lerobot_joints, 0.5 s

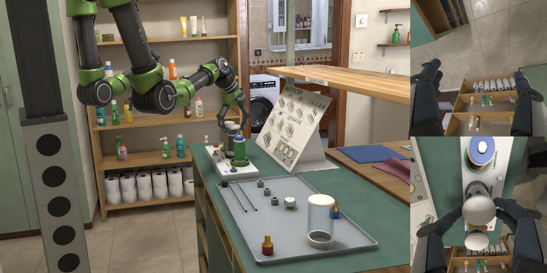R joints -29 12 93 -22 -75 -142, 540 -10 1011, -5 2 -100, -98 16 5, 53, tips 0 -36 145, 12 34 147, -12 34 147. L joints 32 -6 119 -41 -113 -83, 344 461 1051, 17 10 -98, -78 62 -7, 126, tips 0 75 145, 12 -74 147, -12 -74 147. Torso joints 806. Base. Camera -161 -1171 1345, 43 86 -26, 89 -46 -5
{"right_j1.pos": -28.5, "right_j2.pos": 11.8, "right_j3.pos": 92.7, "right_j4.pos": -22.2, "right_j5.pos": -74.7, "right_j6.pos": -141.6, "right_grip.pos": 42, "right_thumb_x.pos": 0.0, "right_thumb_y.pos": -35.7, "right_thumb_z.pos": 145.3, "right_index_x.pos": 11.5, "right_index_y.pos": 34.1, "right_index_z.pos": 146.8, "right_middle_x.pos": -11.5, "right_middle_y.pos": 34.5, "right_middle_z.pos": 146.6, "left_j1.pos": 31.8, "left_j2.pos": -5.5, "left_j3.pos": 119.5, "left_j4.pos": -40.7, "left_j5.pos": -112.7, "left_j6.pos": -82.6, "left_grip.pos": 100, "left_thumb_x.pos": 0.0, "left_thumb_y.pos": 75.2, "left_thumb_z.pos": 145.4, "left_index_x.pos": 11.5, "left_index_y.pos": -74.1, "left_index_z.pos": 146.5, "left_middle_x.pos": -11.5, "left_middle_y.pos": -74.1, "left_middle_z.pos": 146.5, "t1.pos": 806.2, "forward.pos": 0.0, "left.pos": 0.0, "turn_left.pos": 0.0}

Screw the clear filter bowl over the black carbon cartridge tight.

{"right_j1.pos": -31.2, "right_j2.pos": 21.3, "right_j3.pos": 79.1, "right_j4.pos": -38.2, "right_j5.pos": -106.6, "right_j6.pos": -85.3, "right_grip.pos": 29, "right_thumb_x.pos": 0.0, "right_thumb_y.pos": -25.3, "right_thumb_z.pos": 143.3, "right_index_x.pos": 11.5, "right_index_y.pos": 27.2, "right_index_z.pos": 145.8, "right_middle_x.pos": -11.5, "right_middle_y.pos": 26.9, "right_middle_z.pos": 145.1, "left_j1.pos": 31.8, "left_j2.pos": -5.5, "left_j3.pos": 119.4, "left_j4.pos": -40.7, "left_j5.pos": -112.7, "left_j6.pos": -82.6, "left_grip.pos": 100, "left_thumb_x.pos": 0.0, "left_thumb_y.pos": 75.2, "left_thumb_z.pos": 145.4, "left_index_x.pos": 11.5, "left_index_y.pos": -74.1, "left_index_z.pos": 146.5, "left_middle_x.pos": -11.5, "left_middle_y.pos": -74.1, "left_middle_z.pos": 146.5, "t1.pos": 806.2, "forward.pos": -0.2, "left.pos": -0.2, "turn_left.pos": 0.0}
